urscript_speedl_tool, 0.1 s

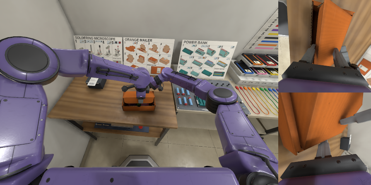R 21 561 464, -79 58 -20, -56 -82 -14, 0. L 10 511 368, 0 98 18, 1 -18 98, 59. Base. Head 0 52. Camera 1436, 0 78 62, 100 0 0

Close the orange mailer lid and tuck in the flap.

speedl(in_tool([0.000, 0.000, 0.000, 0.00, 0.00, 0.00]), a=5) # right
rq_move(255) # right
speedl(in_tool([-0.001, -0.012, 0.018, -0.09, 0.01, -0.06]), a=5) # left
rq_move(97) # left
set_base([0.000, 0.000, 0.00])
set_head([0.00, 0.00])
